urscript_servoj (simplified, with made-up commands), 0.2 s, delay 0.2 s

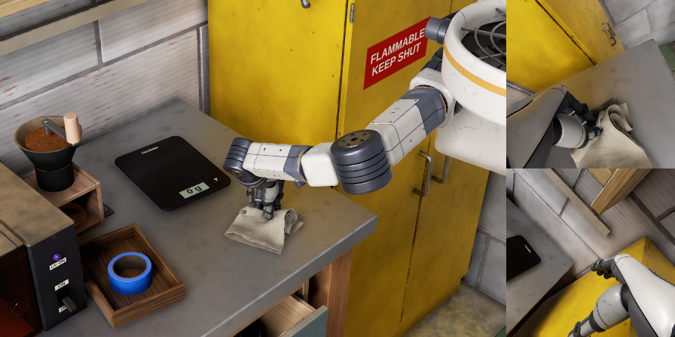R joints 123 2 -86 75 -94 93 -108, 462 80 357, 0 0 -100, 100 0 0, 96, tips 15 -12 123, 21 106 124, 4 106 125, -13 107 122, -28 104 102. L joints 3 90 -27 101 127 -58 -89, 322 321 25, 2 0 -100, -18 98 -1, 0, tips 16 -40 125, 23 -52 126, 4 -48 126, -13 -47 122, -28 -49 109. Torso joints 632. Camera -358 1417 1081, 44 -67 -59, -83 -56 1
right: servoj([2.1547, 0.0411, -1.4995, 1.3007, -1.6489, 1.6208, -1.8850])
right: rq_move(0)
right: set_thumb([0.015, -0.012, 0.123])
right: set_index([0.021, 0.106, 0.124])
right: set_middle([0.004, 0.106, 0.125])
right: set_ring([-0.013, 0.107, 0.122])
right: set_little([-0.028, 0.104, 0.102])
left: servoj([0.0582, 1.5767, -0.4782, 1.7552, 2.2207, -1.0052, -1.5546])
left: rq_move(255)
left: set_thumb([0.016, -0.040, 0.125])
left: set_index([0.023, -0.052, 0.126])
left: set_middle([0.004, -0.048, 0.126])
left: set_ring([-0.013, -0.047, 0.122])
left: set_little([-0.028, -0.049, 0.109])
set_torso([0.632])

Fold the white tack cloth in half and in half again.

left: rq_move(185)
left: set_thumb([0.015, -0.023, 0.124])
left: set_index([0.021, -0.070, 0.125])
left: set_middle([0.004, -0.066, 0.126])
left: set_ring([-0.013, -0.066, 0.122])
left: set_little([-0.028, -0.072, 0.110])
